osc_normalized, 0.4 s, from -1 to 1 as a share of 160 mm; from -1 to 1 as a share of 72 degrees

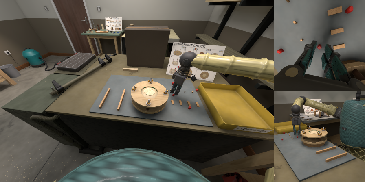R 645 -201 67, 1 0 -100, -86 51 0, 27. Camera 132 10 517, 72 10 -69, 13 -99 0

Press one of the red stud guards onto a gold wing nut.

[-0.003, 0.004, -0.190, 0.001, 0.001, 0.002, 0.52]
